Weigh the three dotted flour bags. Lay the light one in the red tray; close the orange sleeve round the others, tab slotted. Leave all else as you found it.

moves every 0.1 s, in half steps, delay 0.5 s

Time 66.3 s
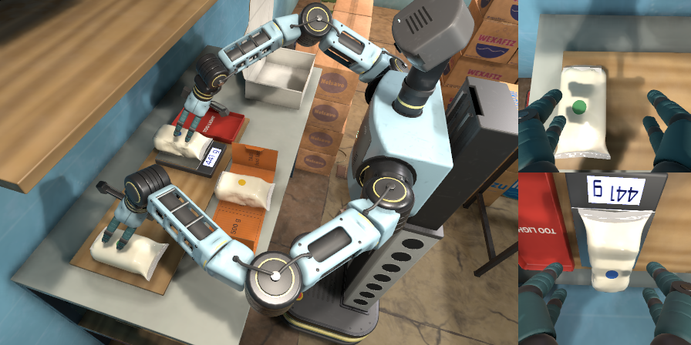C550 R453666437460591512475502403099t519442631i519558631m481558631r481442631e542598464 L427674349455588514528500596100t519558631i519442631m481442631r481558631e515631297

hold
R502508502 L502508502
R504524502 L502522502
R506542502e492528507 L502540500
R506556500 L502554500
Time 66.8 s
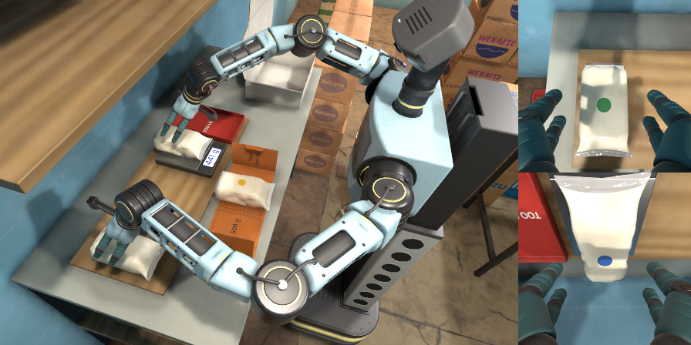C550 R446666436456589514472501404099t519442631i519558631m481558631r481442631e539602460 L426674341455588513528500596100t519558631i519442631m481442631r481558631e517631295

R506564500 L504564498
R506568500 L504566498
R508564499t500511500i500488500m500489500r500511500 L504564498t500487500i500512500m500512500r500488500
R508560499m500488500e492538503 L504560500
R506546500t500510500i500488500m500489500r500511500e492536503 L504544500t500487500i500512500m500512500r500489500
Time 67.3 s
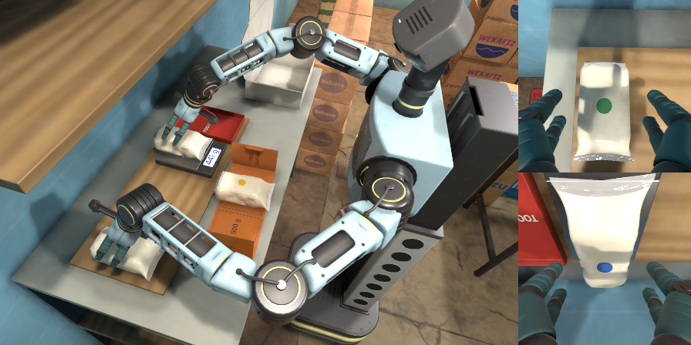C550 R446671436455588514472501404099t519442631i519558631m481558631r481442631e539604460 L425679341455588513528500596100t519558631i519442631m481442631r481558631e517632295

Rt500510500i500488500m500489500r500511500e494528502 L504528500t500487500i500512500m500512500r500489500
R504512500t500511500i500488500m500489500r500511500 Lt500487500i500512500m500512500r500488500
Rt500511500i500488500m500489500r500511500 Lt500496500i500512500m500513500r500488500
Rt500502500i500488500m500489500r500511500 Li500501500m500502500r500498500
Rt500497500i500501500m500498500r500511500 Lt499494500i500507500m500507500r500493500
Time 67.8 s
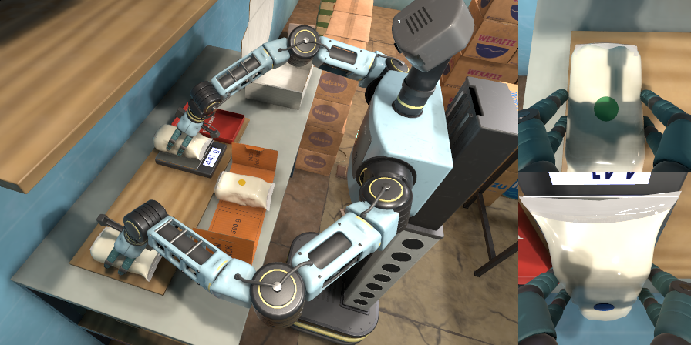C550 R447684436455588514472501404080t519452632i519549631m481549631r481450631e537610460 L425692341455588514528500596081t519548631i519451631m481451631r481550631e517636295

Rt500502500i500497500m500497500r500503500 Lt499489500i500512500m500512500r500488500
Rt500508499i500491499m500492499r500508499 Lt500487500i500516500m500516500r500484500
Rt500512499i500484499m500485499r500513499 Li500515499m500516500r500484500
Rt500511499m500485499r500514499 Lt500489499i500515498m500516499
Rt500511499i500485498m500485498r500515498 Lt500489499m500515499r500486499
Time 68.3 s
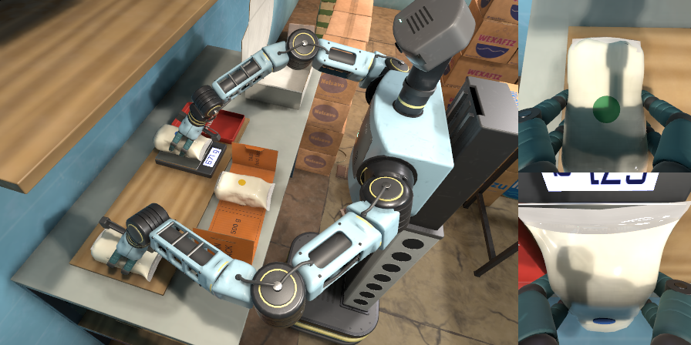C550 R447686436455588514472501404065t518458632i519539631m481541632r481459632e537613461 L426694341454588514528500596071t519543630i519456631m481455631r481546631e517637295

Rt500511499i500485498m500485498r500515498 Lt500489499i500514499m500515499r500486499
Ri500485498 Lt500489499i500514499r500485499
Rt500510499i500484498m500485498r500515498 Lt500489499m500515499
Rt500510499 Lt500489499i500514498m500515498
Lr500486498
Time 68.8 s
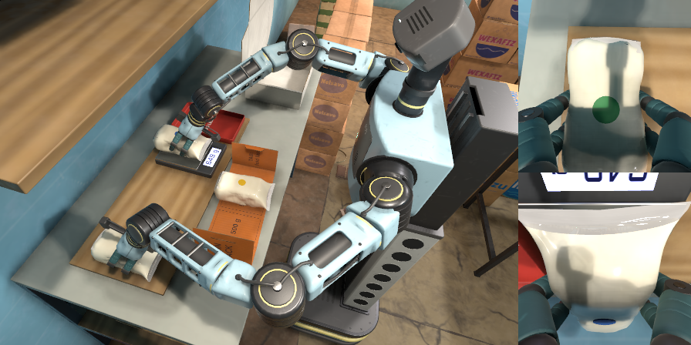C550 R447686436455588514472501404059t518462631i519537631m481538631r481461631e537613461 L426694341454588514528500596060t519538631i519461631m481460631r481541631e517637295

Rt501510499
Lt500489499i500514498m500515498r500485498
Rm500485498r500515498
Rt500510499
Li500514499
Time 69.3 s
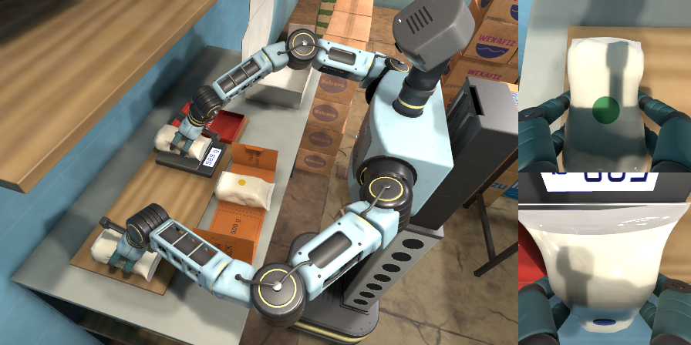C550 R447686436455588514472501404055t518464631i519535631m481537631r481463631e537613461 L426694341454588514528500596056t519536630i519463631m481462631r481539631e517637295

Lt500489499
R504492506i500484497 L502492498
R509474515 L502470498
R519464539 L502444504i500515498m500515498
R535466576t500510499 L507416518
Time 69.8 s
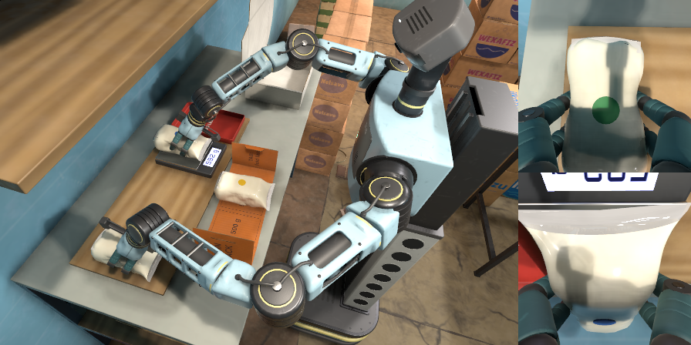C550 R447686436455588514472501404054t519465631i519535631m481536631r481464631e537613461 L426694341454588514528500596054t519534630i519464630m481463631r481538631e517637295

R554474609e539468602 L515408547r500486499
R563484632e550480617 L526426586
R566490638m500485498e558498622 L530454618
R562494638e564508616 L531476636
R559496626e563520604 L532490642r500486498
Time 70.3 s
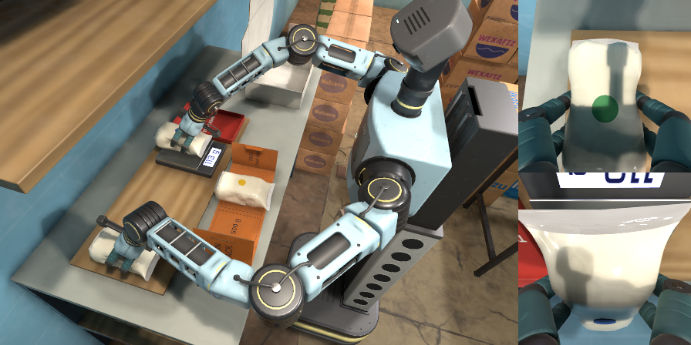C550 R448683439456589514472501404054t518465631i519535631m481536631r481464631e538610463 L425690341455588513528500596053t519534631i519464631m481463631r481537631e517636295

R549496607r500515498e558520582 L534494644
R540496579 L536494646
R525496546 L536494646
L536494646
L534496644
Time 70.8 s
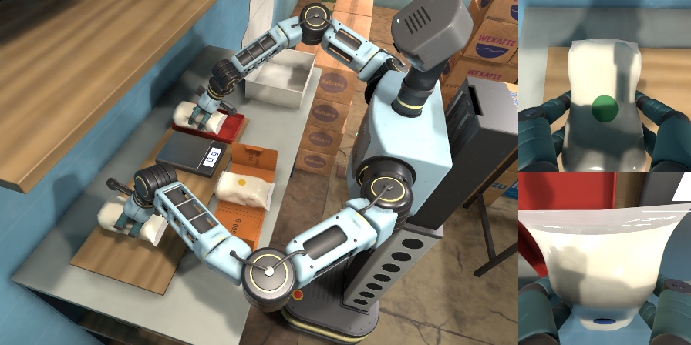C550 R459681465455588513472500404053t518465631i519535631m481536631r481464631e548606487 L429679361455588513528500596053t519533631i519464631m481463631r481537631e513633301

L534496644
L536496644
L536494646
L536494644
L536500638
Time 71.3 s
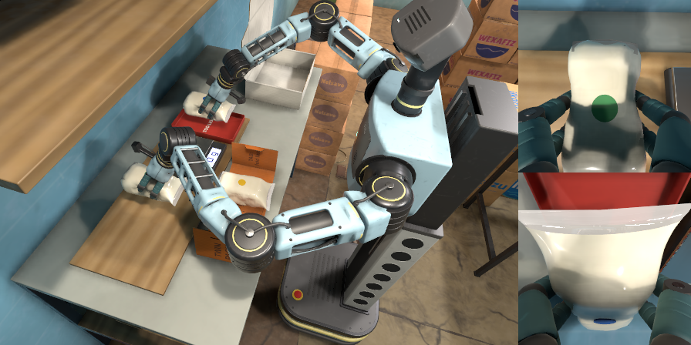C550 R465681478455588513472500404053t518465631i519535631m481536631r481465631e557608498 L436679390455588513527500596053t519533631i519464631m481463631r481537631e505634318

L533512626
L527528600t500492499i500513499m500513499r500488499
L518540561t500504501i500500501m500501501r500500501
L510538523t500519501i500485501m500486501r500515501
L504524502t500523500i500480500m500481500r500519500
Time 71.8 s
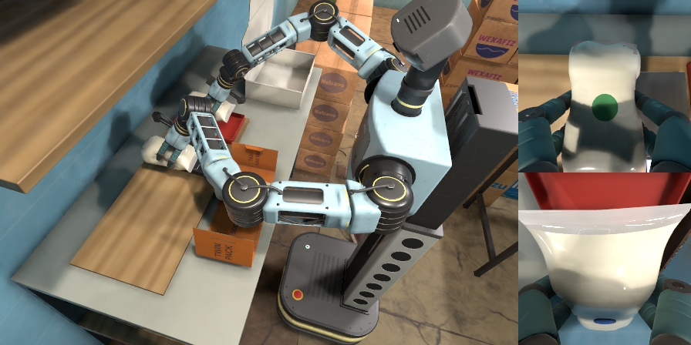C550 R465681478456589514472501404053t518465631i519535631m481536631r481465631e557608498 L442679420455588513527500596053t519533631i519464631m481463631r481537631e502633342

L502512496t499520499i500481499m500482499r500518499
Lt499510499m500488499r500511499
Rt500510499 Lt500502499i500495499m500496499r500504499
Lt500499500i500500499
Li500501500m500501500
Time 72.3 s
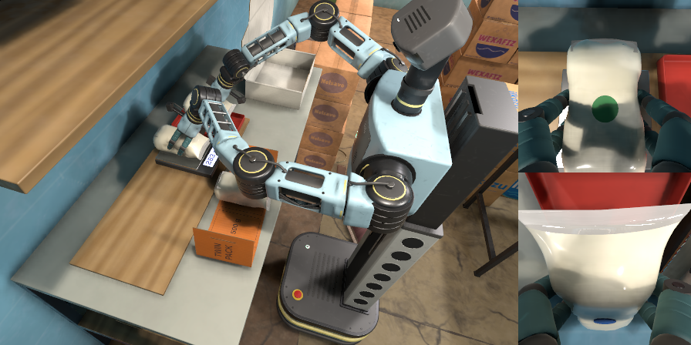C550 R465681478455588513472501404053t518465631i519535631m481536631r481465631e557608498 L446685437455588513527500596074t519545632i519455632m481455632r481545632e507635361

Li500501500
hold
hold
hold
hold
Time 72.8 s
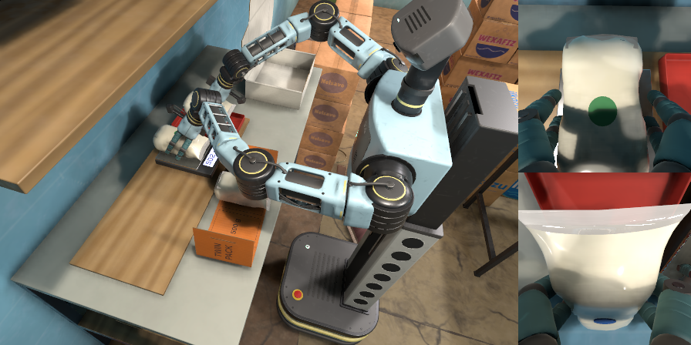C550 R465681478455589513472501404053t518466631i519535631m481536631r481465631e557608498 L446686437454588513528500596101t519558631i519441631m481442631r481558631e507635361

hold
hold
hold
hold
R502494496
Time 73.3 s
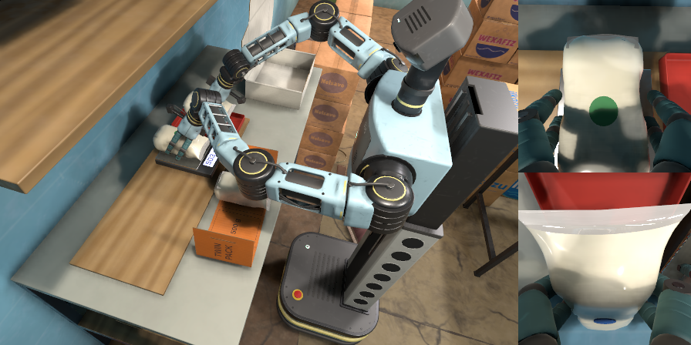C550 R465681478455589513472501404053t518466631i519535631m481536631r481465631e557608498 L446686437455588513528500596100t519558631i519442631m481442631r481558631e507635361

R502494494
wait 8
R504510498 Lt500496500i500505500m500505500r500495500
R504526498 Lt500488500i500512500m500512500r500488500
R504544498 Li500512500m500512500r500488500
R502556498r500514498 Lt500489500i500512500m500512500r500488500
R502554498t500503501i500493500m500493500r500506500 Lt500489500i500512500m500512500r500488500
R504542498t500489501i500508501m500508501r500492501 Lt500489500i500512500m500512500r500488500
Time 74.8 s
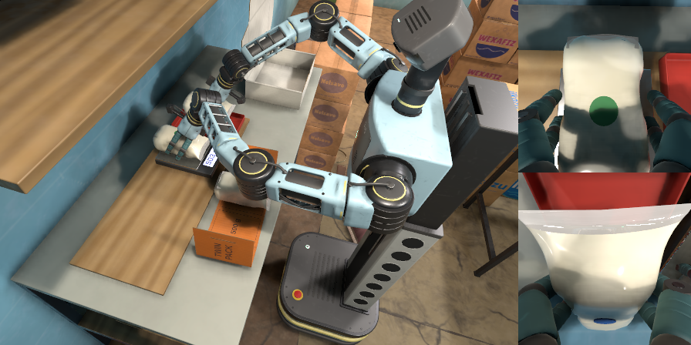C550 R465681477455589513472501404053t518466631i519535631m481536631r481465631e557608498 L446686437455588513528500596100t519558631i519442631m481442631r481558631e507635361

R504522498t500481500i500519500m500518500r500482500 Lt500489500i500512500m500512500r500488500
Rt500483499i500518499m500517499r500483499 Lt500488500i500512500m500512500r500488500
R504504498t500488499i500515499m500514499r500486499 Lt500499500i500503500m500503500r500497500
Rt500496499i500507499m500506499r500494499 Lt500495499i500509499m500509499r500491499
Ri500502500m500501500r500499500 Lt500492498i500515498m500515498r500486498
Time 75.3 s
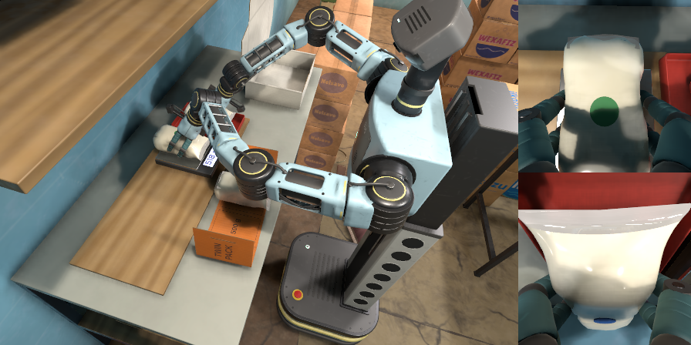C550 R465691478456589514472501404057t518463631i519536631m481537632r481463631e555612498 L446686437455588513528500596070t519542631i519456631m481457631r481543631e507635361

Rt500501500i500499500 Lt500489498i500517498m500517498r500483498
hold
Lt500490499i500515498m500516498r500484498
Li500515498
Li500515498m500516498
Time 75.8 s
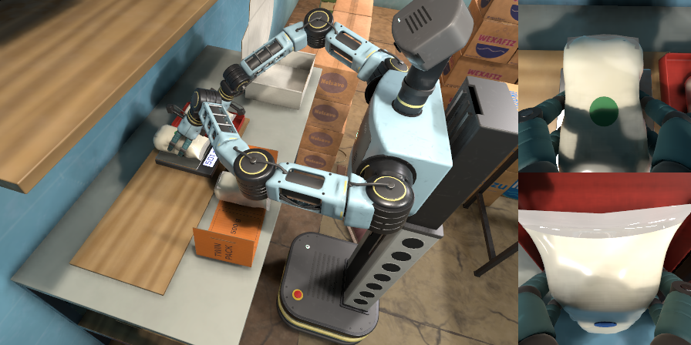C550 R465693477455588514472501404096t518444631i519556631m481556631r481444631e555614498 L446686437455588513528500596063t519538631i519459631m481459631r481540631e507635361

Lt500490499i500516498r500485498
hold
Lm500516498
Lr500485498
hold
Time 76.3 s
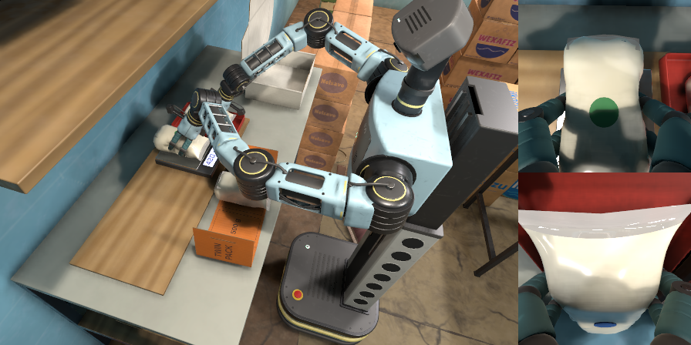C550 R465693477455588514472501404094t518445631i519555631m481556631r481445631e555614498 L446686437455588513528500596056t518534631i519462631m481463631r481536631e507635361

hold
Lr500485498
hold
R502484498498500498500 L504484498
R500462500495500492500 L504460498
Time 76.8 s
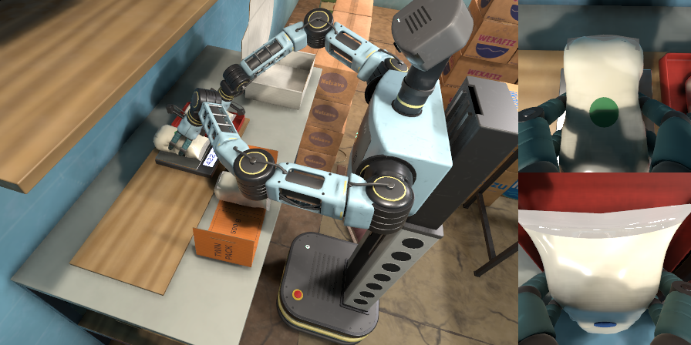C550 R465693477455588514472501404094t518445631i519555631m481556631r481445631e555614498 L446686437455588513528500596054t518534631i519463631m481464631r481536631e507635361

R500430500489500485500 L505438484
R500400500484498477500 L509422459i500515498
R510382493478496471500 L517428425
R521374483472494470500 L521450390
R544388467466492472500t500513500i500488500m500489500r500512500 L527474368
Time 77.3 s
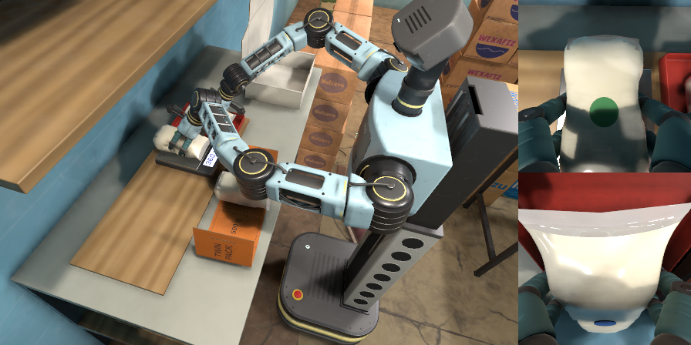C550 R465692477456589513472500404094t518445631i519555631m481556631r481445631e555613498 L446686437455588513528500596054t518533631i519464631m481464631r481536631e507635361

R569410449460490479500 L536490357
R594440437459490487500t500512500i500488500m500489500r500511500 L553496360
R609466428458490495500t500511500i500488500m500489500r500511500 L573496367498498498500
R607486430460492499500t500505500i500495500m500489500r500510500 L582496386498496498500
R592498440466494498500t500505500i500495500m500496500r500504500 L580498412
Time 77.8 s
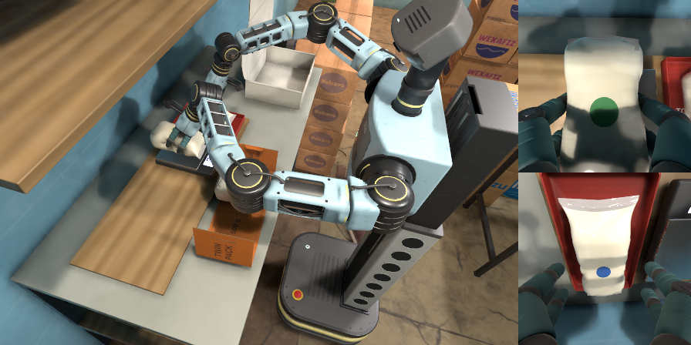C550 R467672476471596500473492404093t518445631i519555631m481555631r481445631e556609497 L448674425454588513528500596053t518533631i519464631m481464631r481536631e503631349

R575502451472496498500i500496500m500496500r500504500 L572498435498496498500
R565506457476496498500t500503500i500495500m500497500r500504500 L565498447r500484498
R559510460476496500500t500507499i500490499m500490499r500510499 L563498452500496498500
R555516460476496502500t500502500i500497500m500497500r500502500 L565498453
R551520460476496502500t500498500i500501500m500501500r500499500 L565498453500496498500t500491499
